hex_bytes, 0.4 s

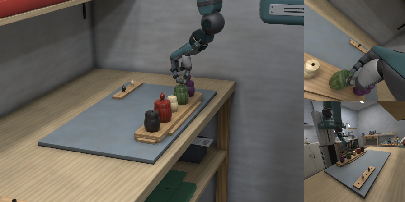R 90 501 1679, 0 100 0, -79 0 61, 4, tips 16 33 124, 16 59 126, 7 45 63. Base. Camera 623, -1 33 95, 100 2 0

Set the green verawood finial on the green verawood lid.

800800800800800800E137FF79E7F97FE85B7FB800800800800800800
